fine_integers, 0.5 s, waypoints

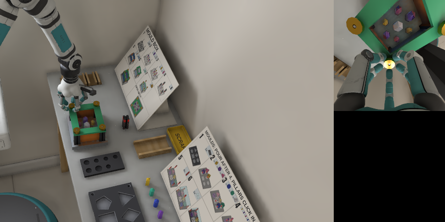R 421 191 108, 0 0 -100, -100 9 0, 35, tips 0 -25 146, 25 -8 146, 15 21 147, -15 20 146, -24 -8 146. Base. Camera 204 -952 1335, 36 60 -72, 92 -36 15
42089,19063,10757,-21233,23148,-48,3482,0,-2533,14637,2461,-760,14649,1512,2078,14659,-1486,2037,14626,-2386,-774,14630,0,0,0

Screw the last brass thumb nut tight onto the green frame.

42056,19131,10755,-24863,19167,56,3507,0,-2542,14637,2505,-830,14650,1503,2077,14664,-1483,2022,14629,-2439,-715,14572,9,3,-1
